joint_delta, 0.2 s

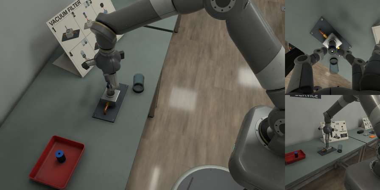R joints 15 47 24 82 -39 65 32, 701 0 129, 0 0 -100, 81 -59 0, 31, tips 0 -28 176, 30 125 157, 0 26 178, -30 123 158. Torso joints 825. Camera 277 574 936, 26 -57 -78, -88 -48 5

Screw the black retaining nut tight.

R526511542496460515262501t500500500i500499501m500500500r500502498
